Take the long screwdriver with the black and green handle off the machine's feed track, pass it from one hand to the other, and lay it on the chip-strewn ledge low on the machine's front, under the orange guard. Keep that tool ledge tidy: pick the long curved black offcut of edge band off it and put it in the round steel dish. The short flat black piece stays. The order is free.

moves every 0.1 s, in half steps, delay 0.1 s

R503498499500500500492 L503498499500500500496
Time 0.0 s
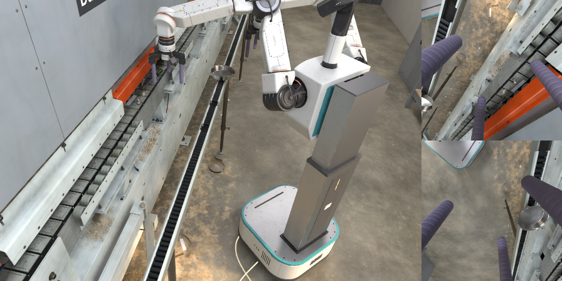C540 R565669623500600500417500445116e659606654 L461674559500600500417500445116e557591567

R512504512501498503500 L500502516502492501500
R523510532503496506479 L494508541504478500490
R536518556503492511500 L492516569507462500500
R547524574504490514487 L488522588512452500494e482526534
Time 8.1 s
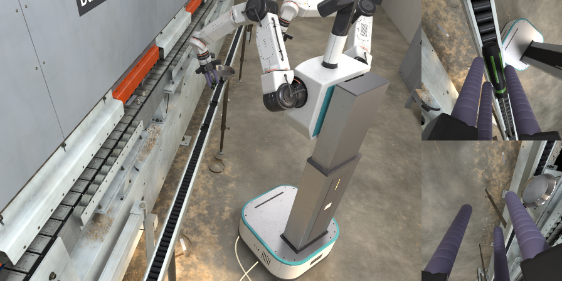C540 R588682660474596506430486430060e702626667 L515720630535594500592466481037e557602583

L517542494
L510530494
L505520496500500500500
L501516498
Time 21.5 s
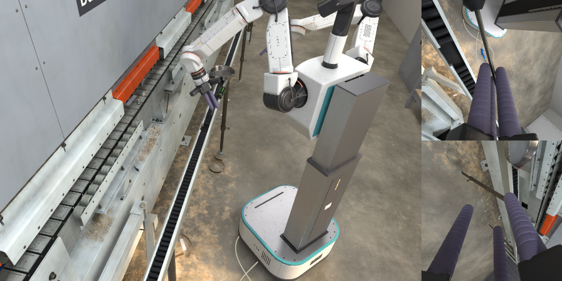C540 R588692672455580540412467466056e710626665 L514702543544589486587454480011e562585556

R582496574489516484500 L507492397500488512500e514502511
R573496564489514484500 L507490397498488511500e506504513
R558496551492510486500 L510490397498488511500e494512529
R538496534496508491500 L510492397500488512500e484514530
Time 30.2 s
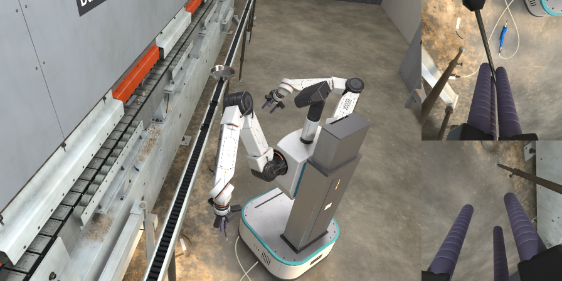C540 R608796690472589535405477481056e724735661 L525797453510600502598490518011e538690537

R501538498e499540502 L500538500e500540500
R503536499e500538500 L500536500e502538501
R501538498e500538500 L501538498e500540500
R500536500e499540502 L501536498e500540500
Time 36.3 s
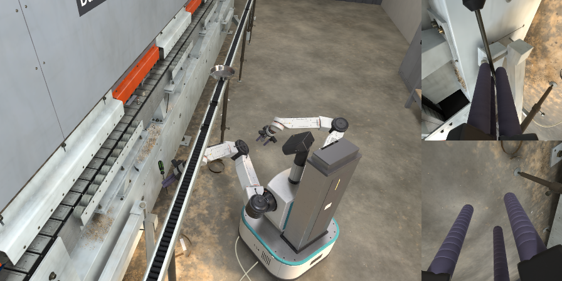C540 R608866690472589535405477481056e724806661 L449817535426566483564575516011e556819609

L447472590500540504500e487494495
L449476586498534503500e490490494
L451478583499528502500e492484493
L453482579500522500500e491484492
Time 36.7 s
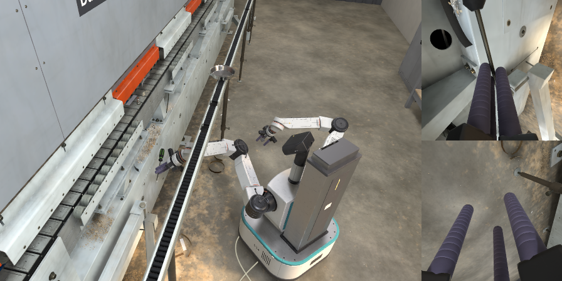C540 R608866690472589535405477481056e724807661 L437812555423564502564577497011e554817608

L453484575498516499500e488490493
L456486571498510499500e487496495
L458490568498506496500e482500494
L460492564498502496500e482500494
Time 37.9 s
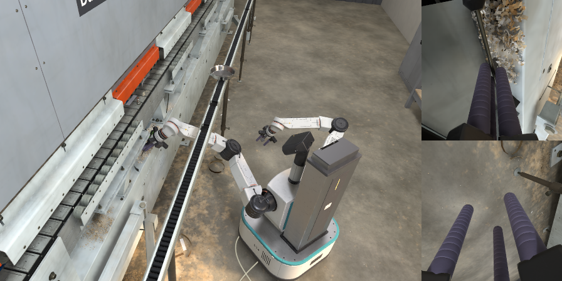C540 R608866690472589535405477481056e724806661 L414808594429570505569571487011e543813603

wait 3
L500498500
hold
hold
L491512499
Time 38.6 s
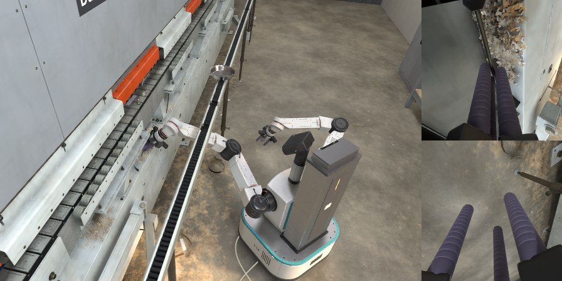C540 R608866690472589535405477481056e724806661 L414808594429570505569571487011e543813603

L482524499e486520501
L482528499e485524503
L488522497
L494516499
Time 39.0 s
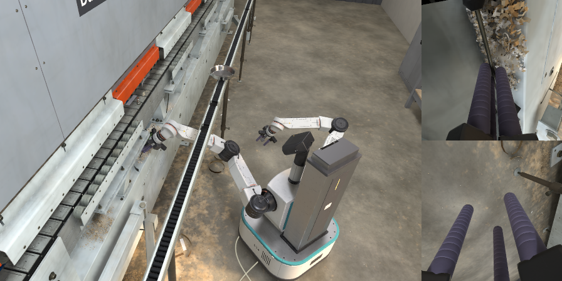C540 R608866690472589535405477481056e724806661 L411813594429571505569571487011e541816603

L498514499
L501508498
hold
hold
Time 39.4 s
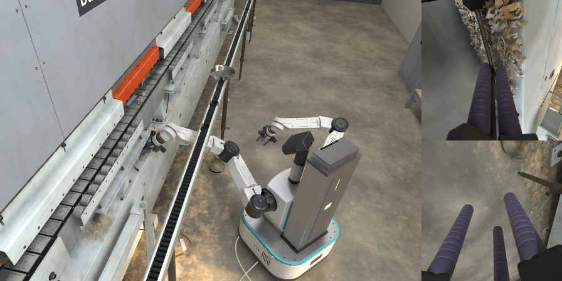C540 R608866690472589535405477481056e724806661 L411816594429570505569571487011e541817604

L500498500500500500510
L500498500500500500508
hold
hold
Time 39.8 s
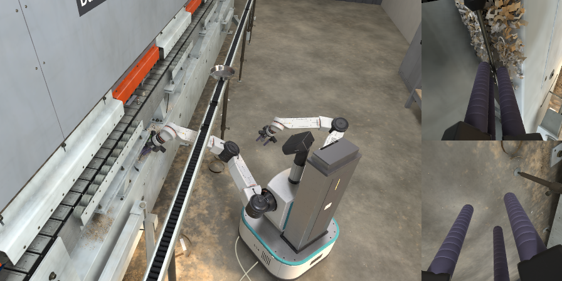C540 R608866690472589535405477481056e724806661 L411816594429570505569571487020e541817604

L501500498
hold
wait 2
L511486497
L524476495
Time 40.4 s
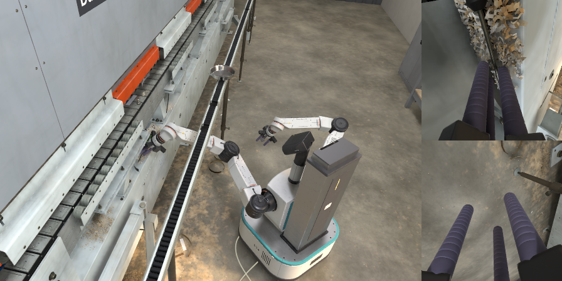C540 R608866690472589535405477481056e724806661 L411816594429570505569571487019e541818604

L534470490508498502500e522490506
L539474481520496502500e530490508
L540484463536492505500e539484509
L538496448552490510500e542482508
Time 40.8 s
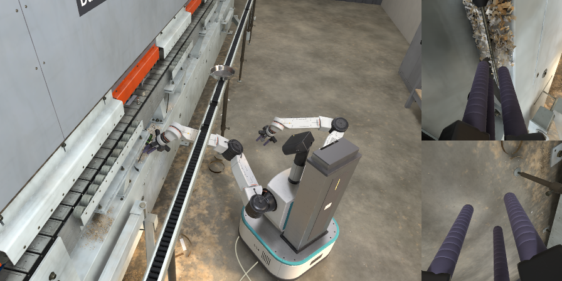C540 R608866690472589535405477481056e724806661 L418810591428568511568573496019e546815605

L533504440562488509500e537472501
L528502437567488505500e525456489
L515498439568492499500e504440474
L502498441567496493504e484424456
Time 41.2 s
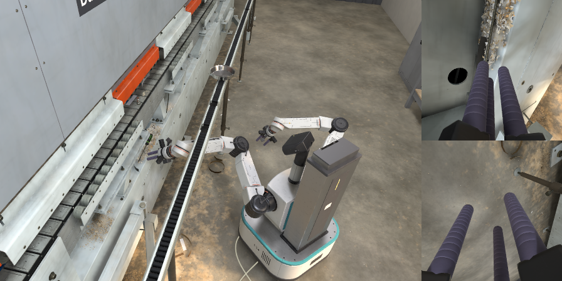C540 R608866690472589535405477481056e724806661 L425811578422553534563568537019e554808605

L489496445566498486500e464410435
L477492449567502481506e449406414
L467490453566506479500e438410396
L465490454564508478500e436420383
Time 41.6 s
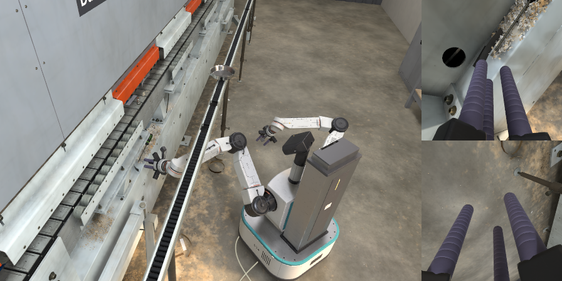C540 R608866690472589535405477481056e724806661 L421810567428538558569534564025e547789591

L466488455560508477500e440434381
L469488458556508480503e447450385
L475488467544506484500e463460397
L483492474531504491500e480468416
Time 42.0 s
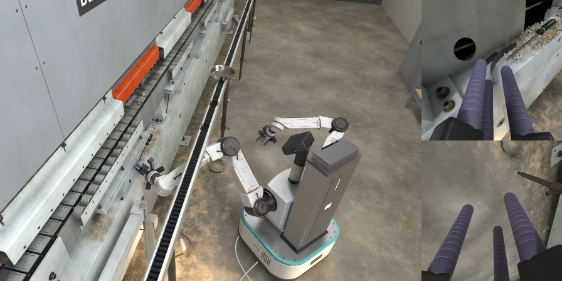C540 R608866690472589535405477481056e724806661 L414808557437520575575492566028e535774566

L492492486516502496500e491482453
hold
hold
hold
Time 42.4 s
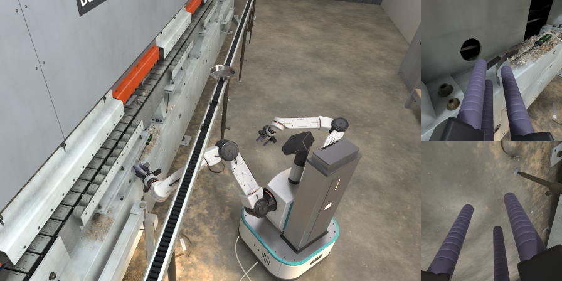C540 R608866690472589535405477481056e724806661 L412807555438514578576483563028e532769554

L490508513e497502498
L478518529e491504492
L473520533e490504489
L474514531e490502489
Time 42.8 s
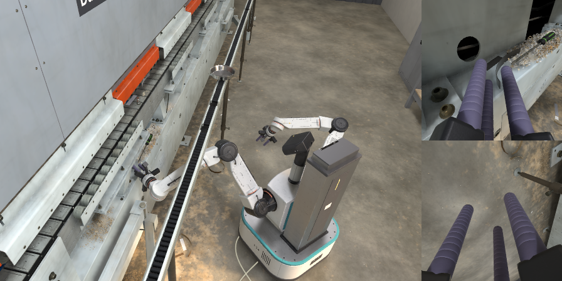C540 R608866690472589535405477481056e724806661 L409810559438514578576483563028e531770553

L478510529
L484506523
L497504517
L512500512
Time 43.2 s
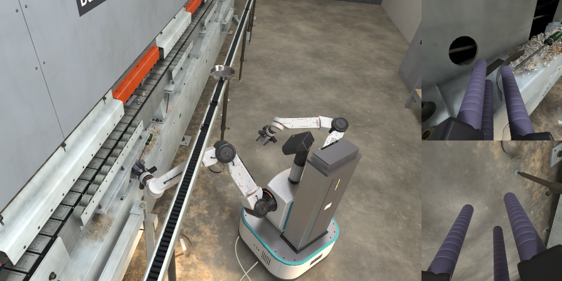C540 R608866690472589535405477481056e724806661 L404813565438514578576483563028e529771552

L520498509
L521496508
L522496506e517496515
L524498507e517496515
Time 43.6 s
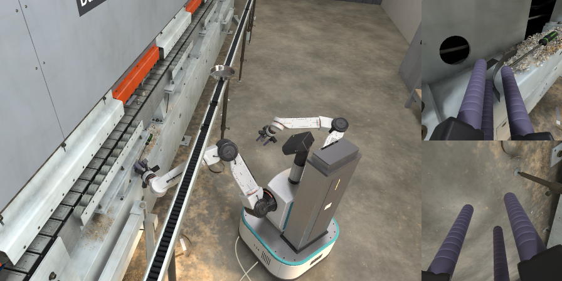C540 R608866690472589535405477481056e724806661 L408813567438514577576483563028e532770554

L522498506e516496512
L521496508
L522498506
L522498506
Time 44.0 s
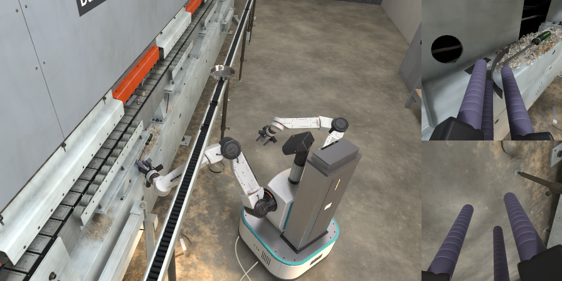C540 R608866690472589535405477481056e724806661 L413813569438514577576483563028e536768556

L514498504
L505498499
L510496483
L519492467e504492489
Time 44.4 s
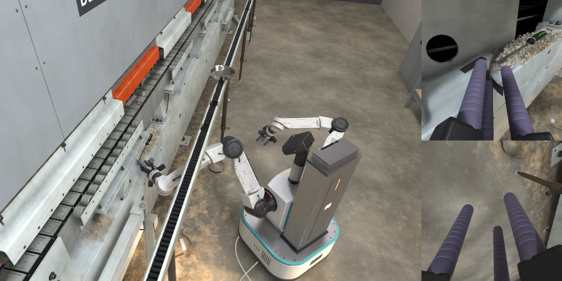C540 R608866690472589535405477481056e724806661 L416813569438514577576483563028e538767557

L523492460e506490485
L526496464501502503506e506490482
L526508483497506512500
L526520506497512521510
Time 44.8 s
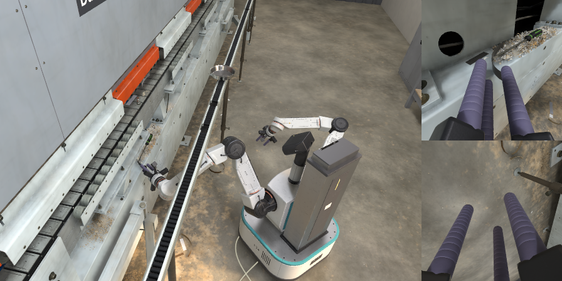C540 R608866690472589535405477481056e724806661 L421812561439512578577485563028e540765553

L522526518496514523500
L519522518497512521500
L513510513499508513500
hold
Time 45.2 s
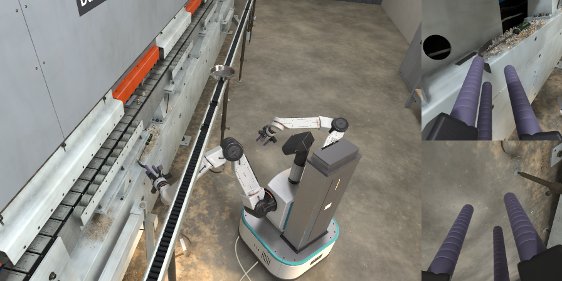C540 R608866690472589535405477481056e724806661 L425817565444505583583500556038e538765550

hold
L500498500
L499498502
L494500510e495508516
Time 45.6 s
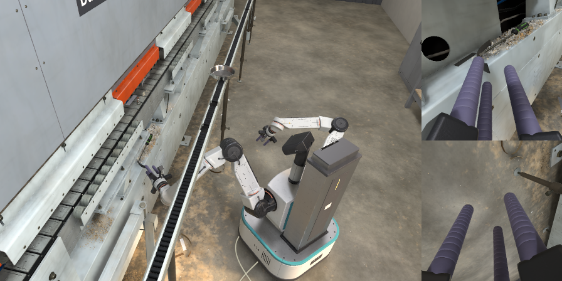C540 R608866690472589535405477481056e724806661 L426817565445505583583500555038e537765549

L487498518
L486498520
L488498516
L489500514
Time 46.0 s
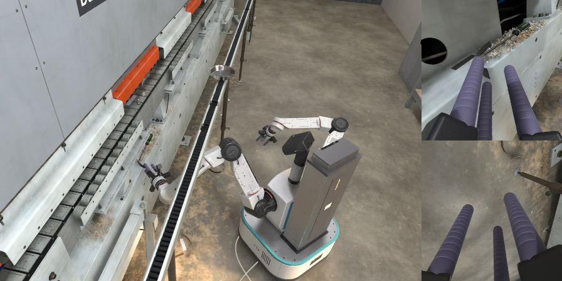C540 R608866690472589535405477481056e724806661 L423817569445505583584500555038e536766551

L490500513
L496498507
hold
hold
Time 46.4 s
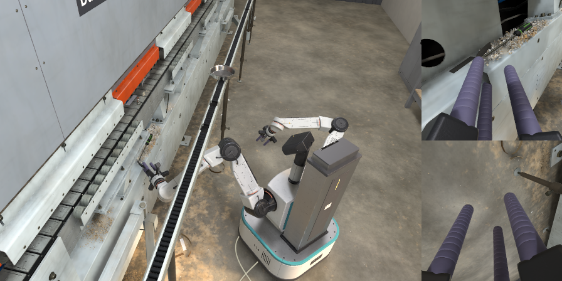C540 R608866690472589535405477481056e724806661 L421818571445505583583500555038e535767552

L500498500500500500481
hold
hold
hold
hold
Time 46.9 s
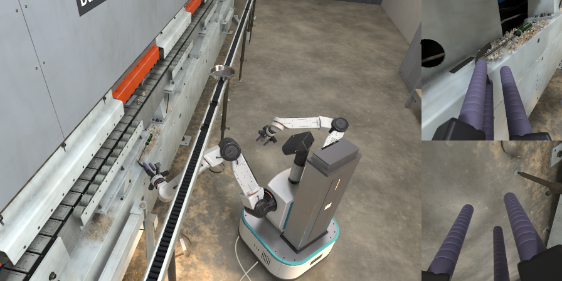C540 R608866690472589535405477481056e724806661 L421818571445505583583500555025e535767552

hold
hold
L501498498500500500504
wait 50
Le498510522
Le495518536
Le493520540
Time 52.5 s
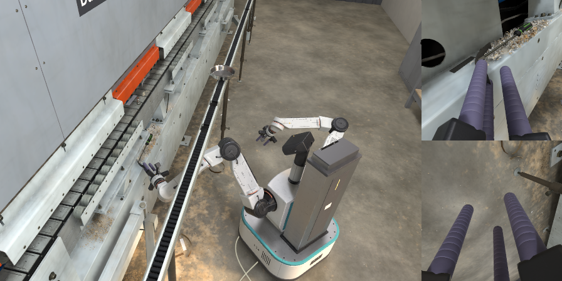C540 R608866690472589535405477481056e724806661 L421818571445505583583500555025e535768554

Le494522538
Le494524538
Le493524535
L503486499
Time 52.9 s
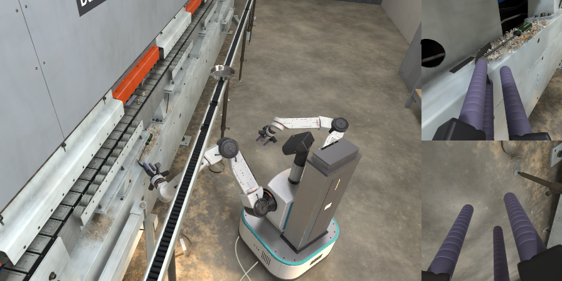C540 R608866690472589535405477481056e724807661 L421818571445505583583500555025e534772562

L505468499
L518456497
L535458493
L554466483498498499500
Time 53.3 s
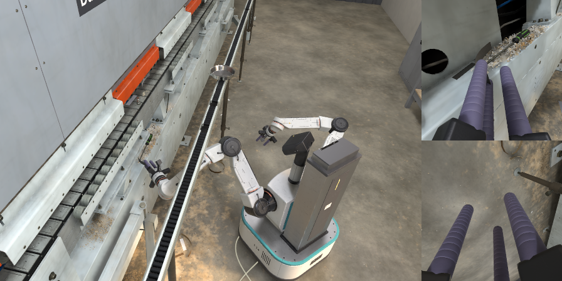C540 R608866690472589535405477481056e724806661 L424811571445505583583500555025e536772563

L568472475498496496500e560478512
L569478455493490491500e564484522
L566484432488482486500e564492529
L560486415483476481500e560500536
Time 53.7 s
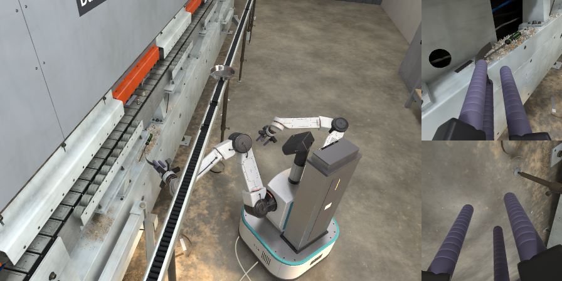C540 R608866690472589535405477481056e724806661 L438806563440511579580499561025e549767565

L555486407481472477500e550508537
L553488403480470474500e540512535
L554488402480470474500e532514533
L555490403480470474500e520516528
